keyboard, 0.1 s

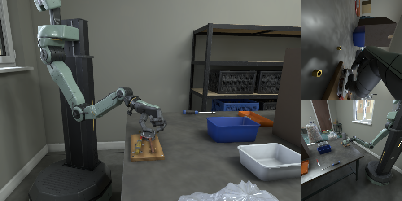R 23 323 785, 15 64 -75, 99 -11 10, 6, tips 22 38 129, 24 74 130, 8 52 89, -13 48 80. Base. Camera 361, 0 22 98, 100 -1 0

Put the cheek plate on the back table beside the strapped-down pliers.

> x4 thumb 0 3 0 index 0 -2 0
